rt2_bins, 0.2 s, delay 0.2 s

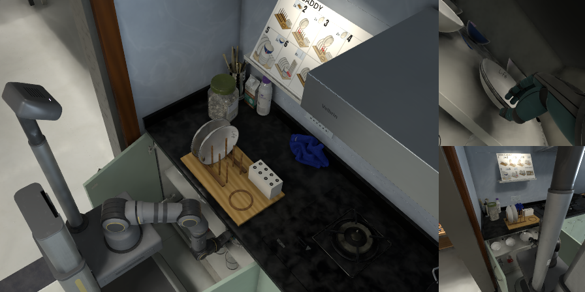R 484 -141 478, 46 0 -89, 89 0 46, 17, tips 12 24 104, 18 54 106, 3 54 105. Base. Camera -147 -886 2323, 39 51 -77, 80 -60 0

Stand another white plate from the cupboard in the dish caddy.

0 128 128 128 128 128 128 240 128 130 128 128 125 128 128 126 128 128 128 128
